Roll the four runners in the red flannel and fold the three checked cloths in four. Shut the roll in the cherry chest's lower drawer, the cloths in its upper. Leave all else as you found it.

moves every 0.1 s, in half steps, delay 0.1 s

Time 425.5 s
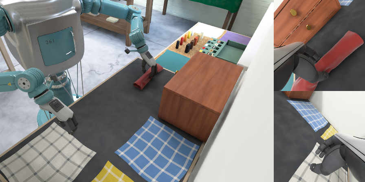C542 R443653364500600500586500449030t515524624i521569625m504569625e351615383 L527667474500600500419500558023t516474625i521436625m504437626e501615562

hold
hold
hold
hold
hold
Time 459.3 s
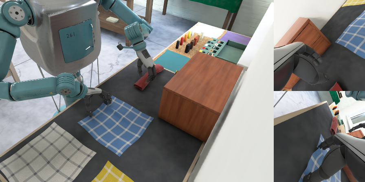C542 R467668405529594482560497580090t517494623i521594627m504604625e370625383 L519644437500600500427501569036t515478625i521428625m504428625e517620521

Ri501499500
Ri501500500
hold
Ri501501500
hold
Ri500502500
Ri500502499
Ri500502499
Ri501502499
Ri501505498
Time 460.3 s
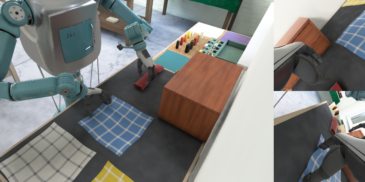C542 R467668405529594482560497580091t517494623i521595627m504604625e370625383 L519644437500600500427501569036t515478625i521428625m504428625e517620521

Ri501506498
Ri501508498
Ri501509497
Ri501509497
hold
Ri501506498
Ri500506498
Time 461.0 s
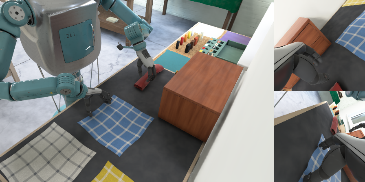C542 R467668405529594481560498580094t517494623i521602625m504604625e370625383 L519644437500600500427501569036t515478625i521428625m504428625e517620521

Ri500504498
Ri500499500
Ri500497501
hold
hold
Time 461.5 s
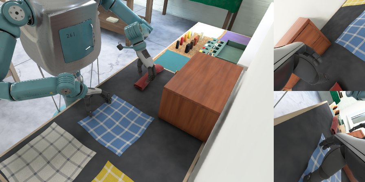C542 R467668405529594481560498580096t517494623i522605624m504604625e370625383 L519644437500600500427501569036t515478625i521428625m504428625e517620521

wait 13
R501502498
R501498498
R501490498
R503486499
R503486499t498498501
R500490500t496497501
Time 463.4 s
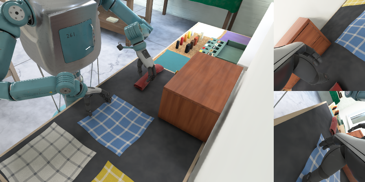C542 R467667404529594482560497580096t519493623i522604625m504604625e370625383 L519644437500600500427501569036t515478625i521428625m504428625e517620521

Rt497497500
hold
hold
hold
R501498496502506501500t499506501i500492501m500495500 L499502497
R501494490503512503500t499511501i500486501m500489500 L496502492
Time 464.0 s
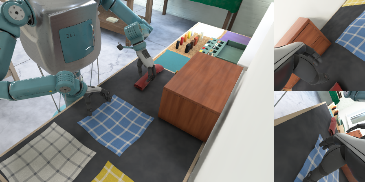C542 R467665404529594482560497580096t516490624i522604625m504604625e370624383 L519644437500600500427501569036t515478625i521428625m504428625e517620521

R501488479505520504500t499513500i500487500m500488500 L492506487502498501500
R502484471507526505500t500510500i500490500m500488500 L490508481
R501482466509532505500t500510500i500489500m500488500 L488508479500498500500
R501482466508534507500t500511500i500488500m500488500 L488508479e496498482
R501482466508534507500t500511500i500489500m500488500 L486510478500498500500
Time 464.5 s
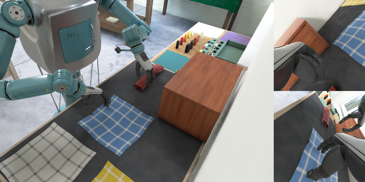C542 R467662398521596482577496564061t515508625i521583626m504585626e370623382 L517645433500600500426500568036t515478625i521428625m504428625e516621517

R501482466509534505500t500509500i500495500m500489500 L488510479
R502480465509534505500t500508500i500495500m500495500 L488510481500498500500
R501482466509532505500t500503500m500497500 L488508481
R503482467509532505500t500500499i500499500 L486510478500498500500
R501486466507534505500t501506499i500495499m500496499 L486510478
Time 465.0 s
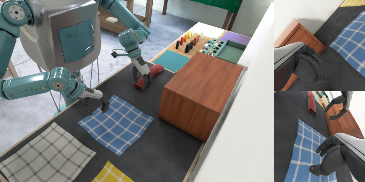C542 R467657389510598486593496537039t515519625i521573626m504573626e370622381 L513648427500600501425500566036t515478625i521428625m504428625e513621512

R503492467507534505500t500502500i500499500m500499500 L486512478500498500500
R504500470506534502500t500506499i500496499m500498499 L488512479
R506504470506534500500t500499500i500502500m500501500 L488514479500498500500
R506506470506534500500 L488514479
R506506470504534501500 L486514478500498500500
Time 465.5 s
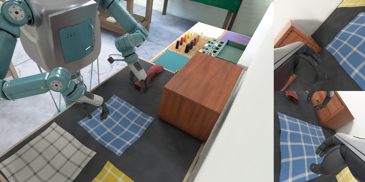C542 R467656381504599490600497506033t515523624i521571625m504571625e371623381 L510651421500600501424499565036t515478625i521428625m504428625e510622506

R506508470504536501500 L486516478
R506508470506536500500 L487514476498498499500
R508506471506534500500 L487514476498496499500
R506506470504534501500 L486514478
R506506470504534499500 L486514478500498500500
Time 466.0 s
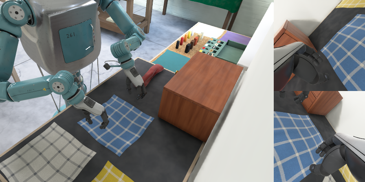C542 R469658373500600495596498474035t515522624i521572625m504572625e374626383 L507655415500600500422500563036t515478625i521428625m504428625e506623501

R506506472504534499500 L486514478
R506508472504534501500 L486516478500498500500
R506512477504528501500 L491520484
R503520484504520501500 L493524489
R501526492 L496528494e494504500
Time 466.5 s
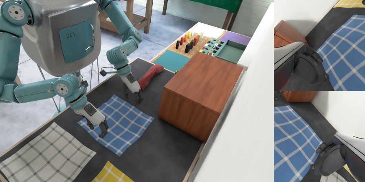C542 R471660366499600500585501447035t515522624i521572625m504572625e379629385 L504660410500600501422499562036t515478625i521428625m504428625e502623496

R501530496 L499530497e497504503
R500524500 L500526500
R500516500 L500518500
R500508500
hold
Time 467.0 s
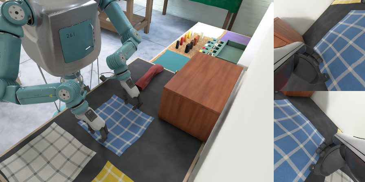C542 R471666365499600500584501446035t515522624i521572625m504572625e379631387 L503666410500600501422500562036t515478625i521428625m504428625e500625496

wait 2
L502502501
R500502500 L504504501
R499504502 L506506502
R499506502 L506508502
R499504502 L504506501
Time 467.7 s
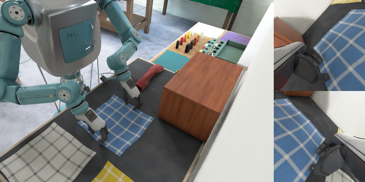C542 R471667366499600500584501446035t515522624i521572625m504572625e379631387 L504667410500600501422500562036t515478625i521428625m504428625e500625497

R499504502 L502504501
L502502501
hold
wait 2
R500502500 L500502500
R500506500 L500508500
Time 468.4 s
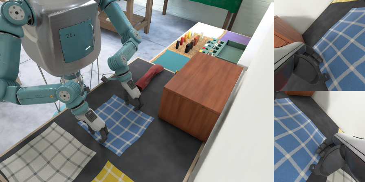C542 R470668366499600500584501446035t515522624i521572625m504572625e379631388 L505668410500600501422500562036t515478625i521428625m504428625e500625497

R500508500 L500510500
R500508500 L498510499
R500510500500502500500
hold
hold
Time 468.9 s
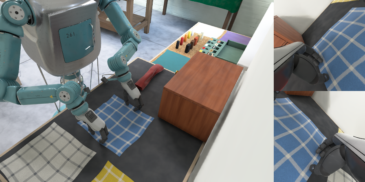C542 R471668366500600499584500445035t515521624i521572625m504572625e379632388 L504668410500600500422500562036t514479624i521428625m504428625e500625497

Lm500500501
R498508499t500500501 L500508500
Ri500501501m500501501 Li500499501
Lt501500500
Rm501501501
hold
Ri499502500 Lt501500500i501498500
Rm500501500 Lm501499500
Rt500506500i500494500m499495500 Lt501494500i500506500m500505500
Ri501494500 Li500505500
Rt500507500i500494500m500494500 Lt500495500i500506500m500505500
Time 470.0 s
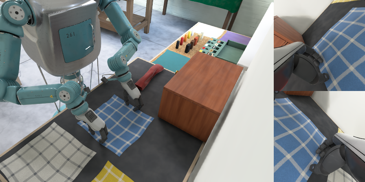C542 R470668366500600500583500445032t515523625i521570626m504570626e379632388 L505668410501600500422500562031t515477625i521430626m504430625e500626497

Rt500507500i500493500m500494500 L499508502t500495500i500506500m500505500
Rt500507500i500494500m500494500 Lt500495500i500506500m500505500
Rt500507499i500493499m500494499 Lt500495500i500507500m500505500
Rt501508499i500493499m500494499 Lt500495500i500507500m500506500
Rt501503499i500494500m500495500 Lt500495500i500507500m500506500
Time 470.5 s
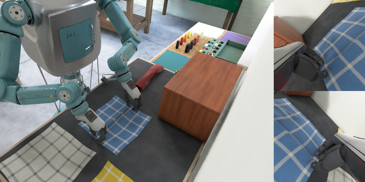C542 R470668366499600500583500445015t514530625i521560625m504561625e379632388 L505668410500600500422500562017t515470625i521438626m504438626e500626497

Rm500496500 Lt500494500i500508499m500506500
Ri500495500m500495500 Lt500494500i500509499m500506500
R500508500i500494500m500495500 Lt500494500i500508499m500506500
Ri500494499m500495500 Lt500494500i500507499m500506500
Ri500493498m500495500 Lt500493499i500506498m500506499
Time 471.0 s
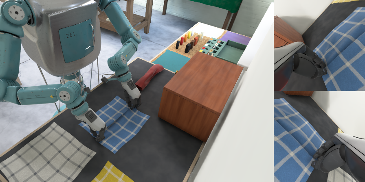C542 R471668366500600499583500445006t515532624i521552626m504554625e379632388 L505668410500600500422500562001t515464625i522447626m504447626e500626497

Rm500495500 Lt500490497i499507497m500503498
Ri500499500m500497500 Lt502475490i497517493m501507496
Rt501515496i499493497m500497498 Lt504463481i496525487m501511493
Rt503529489i498484492m501493495 Lt505460478i495528485m501512493
Rt505537482i497477487m501489493 Lt505460478i494526486
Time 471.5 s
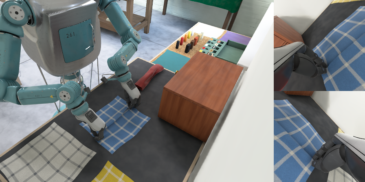C542 R471668366499600500583500445000t515535624i521548625m504547624e379632388 L504668410500600500422500562000t515461625i523451625m505453624e500626497

Rt505535482 Li495527485
Ri497478488 Lt506461479
Rt507527485i497478487m500490494 Lm502511494
Rt507527485i497478487m500489494
Rt507528485
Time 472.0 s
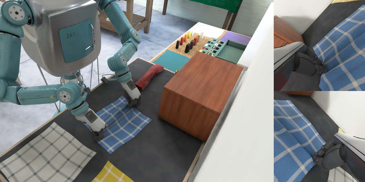C542 R471669366499600500583500445000t513544621i521544624m505546624e379632388 L504668410500600500422500562000t512453622i521457623m503452624e500626497

hold
hold
Rm500488494
Ri496478487
hold
Rt507529484
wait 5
R499500497500500500500 L502500501500498500500
R499492497 L502494501
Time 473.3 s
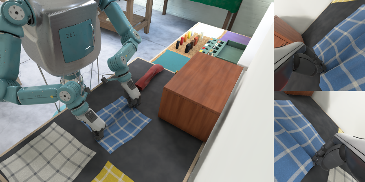C542 R471668366499600500583500445000t513544621i521544624m505546624e379632388 L504668410500600500422500562000t513453622i521457623m503451625e500626497

R501480496499500497500 L502482501498500499500
R503468497498500495500 L502470501497500497500
R503464497498500495500 L503464499497500497500
R504464495499500496500 L503464497497500497500
R506460496499500496500 L507460498498500495500
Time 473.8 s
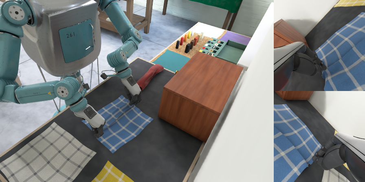C542 R471662365502600498583497445000t513545621i521544624m505546625e379630387 L505662410502600498421503562000t512451622i521457623m503452625e501625497

R510456495498500495500t506524488i497485491m500493494 L510458497496500494500
R515452493496500494500 L513454494496500494500t503506502i500493502m501498500
R518452491496500492500t505523489i497486492m500494495 L515450493496502494500
R521448488494500492500t504518490i498488493m500495496 L518448491494502494500t504490496i499505497m501504498
R523448489494500492500t503510494i499492496m500497498 L520448490494502492500t506476488i498516492m501510495e518474496
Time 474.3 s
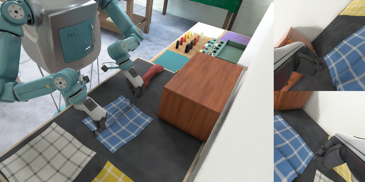C542 R475649363508600495583491445000t513546621i522546624m504548624e381628384 L508649408507600494422509562000t512452622i521452624m504449625e504621496

R523448489494500492500t502502498i501497499m500499500 L520448490494502492500t504483491i498512494m500508496e517472493
R521448488496500494500t501494501i501502501m500503501 L520448492494502494500t503494497i500504499m500504498e515474495
R521448488496500494500t500493502i499503502m500503502 L518448491494502494500t502502499i502498501m500501499
R520452490494500492500t500495501 L518452491496502494500t501505501i502496502m501500501
R515464493 L513462492496502494500t500505501i501496501m500499501
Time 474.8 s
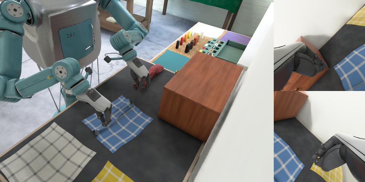C542 R481635360515598491582483446000t513541622i523550626m503551626e388624382 L514635406513598488424518563000t512452621i522454624m503450625e508614495

R510476495497500497500t502512495i499491496m501495497 L508476496t500503500i501496501
R505488498t504525488i498483491m501490494 L504488499
Rt505530484i497480488m501488493
Rt504521489i499486492m501492496 Lt500502500i502495501
Rt504513494i502492496m499494497
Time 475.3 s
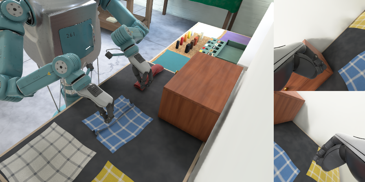C542 R483631359517598489582480446000t511546620i519545623m507551626e390622381 L515631405515598487425520563000t512454621i522455624m503449626e509612494

Rt503505498i504497500m497496498 Lt500502500
Rt503497500i503504502m501499499 Lt499502500i502494502
R497504501t501493501i500508503m501502500 L500504500t499505501i503491502m500497500
R494510504502500501500t500483503i501516504m500512502 L497510501502500501500t499517503i504482505m499487502
R491520507503504503500t500472503i502531504m499525502 L495520502503502503500t500529502i503470504m498475502
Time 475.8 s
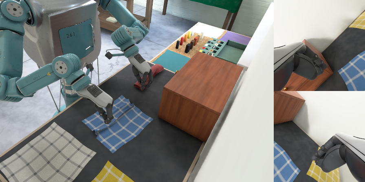C542 R483631359517598489582480446000t512542620i523546624m503552626e390622381 L515631405515598487425520563000t511457621i524451625m502447626e509612494

R487530512504506506500t501473502i501532502m500527500 L490530503504502506500t501528501i502474501m500476500
R483538517506506506500t501482501i499521500m501517499 L489538507506502506500t502518500i498480499m502484498
R481540519506508506500t501492501i498510498 L487540506506504506500t502507500i498487498
R479542518506508508500t501498501m501502499 L487542506506504506500i497495498
R481542519506508508500i498501499 L487542506506504506500t501500501
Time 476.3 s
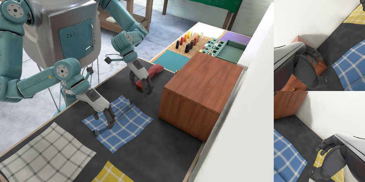C542 R478640363511599493579486440052t513513623i523580627m503580626e387626383 L513640406510599491426513566053t513487623i524418627m503420626e507615495

R481542517506508508500i499500499 L487542506506504506500i498502499
R481542517506508508500t501501500 L487540506506504506500t501499501m500501500
R479542518506508508500m501500500 L487542506506504508500e498510506
R481542519508508507500t501501501i499500500m501499500 L489542507506502508500t501499500
R484538516506506506500 L491540507506502506500t501499500i499501499m501501499
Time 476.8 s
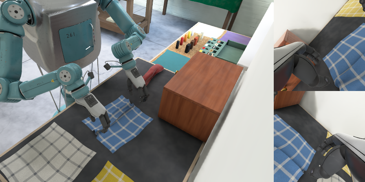C542 R473651368504600497575496434051t514513624i522580626m504580626e384630386 L509651408503600497428505569051t514486624i522420626m503420626e506619497

R488536511504506506500 L490536505505502504500
R491534507 L493532502t501500500
R494532504 L497530501
R497528501 L499528502
R499528502 L499526502
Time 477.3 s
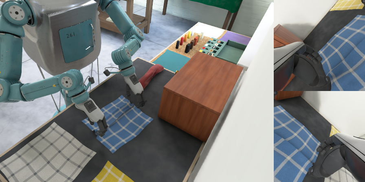C542 R470661370501600500573500432050t515514625i521580626m504579626e382633389 L507661409501600500428501569050t515486624i521421625m504421625e504622498

R499526502 L500526500
R500526500 L500528500
R500522500 L499524502
R499516502 L500516500
R500508500 L500508500
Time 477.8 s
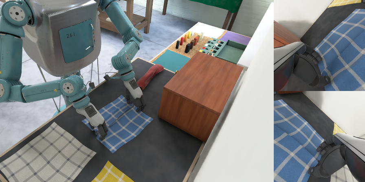C542 R470667371500600500573500432050t515514625i521580626m504579626e380635391 L507667410501600500428501569050t515486624i521421625m504421625e502625499

R500504500
hold
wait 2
R500502500 L500502500
R500506500 L500506500
R500508500 L500508500
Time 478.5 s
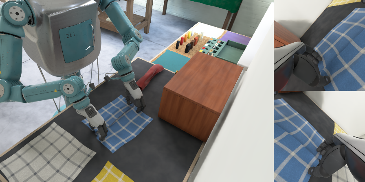C542 R470668371501600500573500432050t515514625i521580626m504579625e380635392 L507668410501600500428501569050t515486624i521421625m504421625e502626499

R498510499 L500508500
Rt501501500 L500510500m500499500
R498508499 L500508500
Lt501500501
R500508500
Rm499500500 Lm500499501
Lt501500500
hold
Rt501505500i500495500m500495500 Lt501495500i500505500m500505500
hold
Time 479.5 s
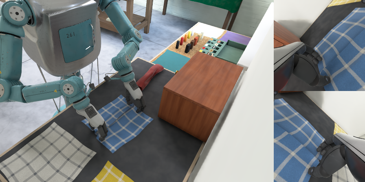C542 R470668371501600500573500432050t515514625i521580626m504579625e380635392 L507668409501600500428501569050t515486624i521421625m504421625e502626499

Ri500494500m500495500 Li500505500m500505500
Rt500505500i500494500m500495500 Lt500495500i500505500m500505500
Rt500505500i500494500m500495500 Li500505500m500505500
Ri500493500m500495501 Lt500495500i500505500m500505500
Rt500506499i500493499m500495500 Lt501494500i500505500m500505500
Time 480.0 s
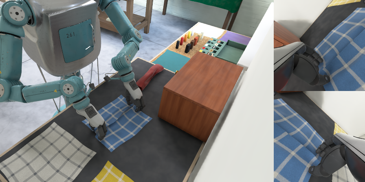C542 R470668371501600500573500432039t515517625i521571626m504571625e380635392 L507668410501600500428501569039t514483625i521429625m504428625e502626499

Rt500506500i500493500m500495500 Li500505500m500505500
Rt500505500i500494500m500495500 Lt501493500i500505500m500505500
Rt500505500i500495500m500495500 Lt501493499i500505500m500505500
Rt501506500i500493500m500495500 Lt501493499i500505500m500505500
Rt501506500i500494500m500495500 Lt501493500i500505500m500505500
